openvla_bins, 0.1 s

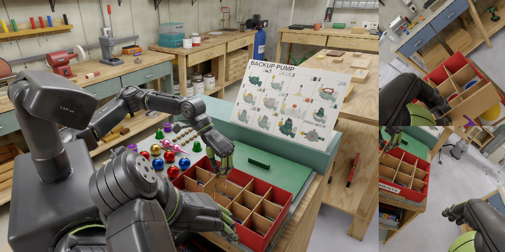R 9 208 463, 3 87 48, 87 -26 41, 96, tips 15 -12 123, 21 106 124, 4 106 125, -13 107 122, -28 104 102. L 97 149 816, 10 91 40, -73 -21 65, 0, tips 15 -40 124, 23 -54 125, 6 -53 125, -11 -43 56, -22 -42 51. Base. Camera 1531, -3 -87 -48

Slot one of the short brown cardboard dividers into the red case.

128 128 128 128 128 128 255 128 128 128 128 128 128 128 128 128 128 128 128 128 128 128 128 133 130 128 128 128 0 128 128 128 128 128 128 128 128 128 128 128 128 128 128 128 128 128 128
